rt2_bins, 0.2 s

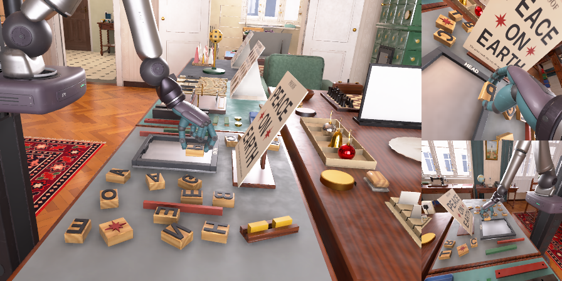R 509 -1 65, 0 0 -100, 100 -2 0, 47, tips 15 15 124, 24 77 125, 7 77 125, -10 43 56, -22 42 51. Base. Camera 579 -901 434, -3 93 -36, 100 5 5

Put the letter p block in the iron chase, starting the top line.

0 128 129 126 126 129 126 171 128 128 128 128 128 128 128 128 128 128 128 128 128 128 128 128 128 128
